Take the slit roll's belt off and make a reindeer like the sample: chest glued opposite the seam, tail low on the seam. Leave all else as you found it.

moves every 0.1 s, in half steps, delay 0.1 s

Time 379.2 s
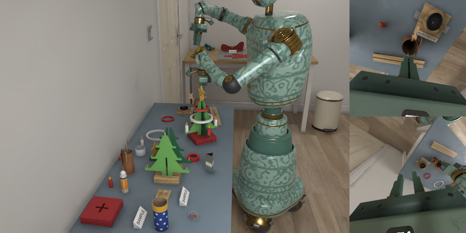C524 R528591733486598490559500419024e575553796 L532653666498600500503500600002e563615602

hold
L502502500500500500514
hold
hold
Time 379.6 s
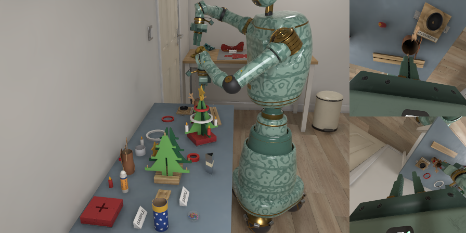C524 R528591733486598490559500419024e575554796 L532654666498600500503500600016e563615602

hold
hold
hold
L500478500
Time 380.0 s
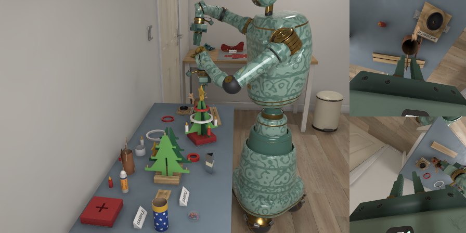C524 R528591733486598490559500419024e575553796 L532654666498600500503500600016e563615602

L502454500e481472497
L506432499e471454492
L512420498e466438489
L522412497e462424485
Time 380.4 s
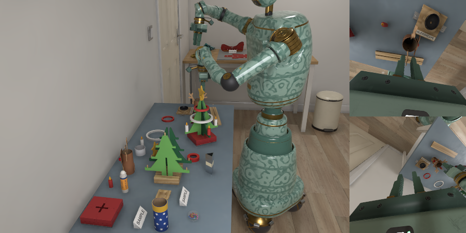C524 R528592733486598490559500419024e575553796 L532643666497600500503500600016e558606600

L528412498e466420485
L526430498e474434489
L518452500e485452496
L512476500e492476499
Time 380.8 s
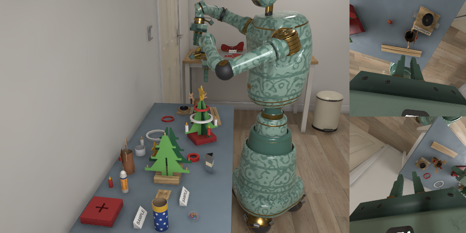C524 R528591733486598490559500419024e575553796 L537627666497600501503500600016e552593598

L504490499e496490501
Le498498502
hold
L502500500
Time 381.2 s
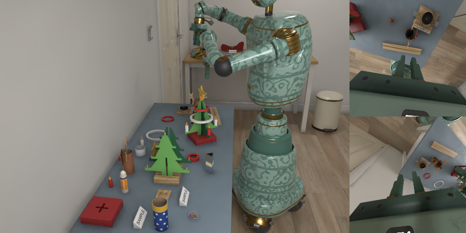C524 R528591733486598490559500419024e575554796 L538625665498600500503500600016e552591598

hold
hold
L500500500498500500500
hold
hold
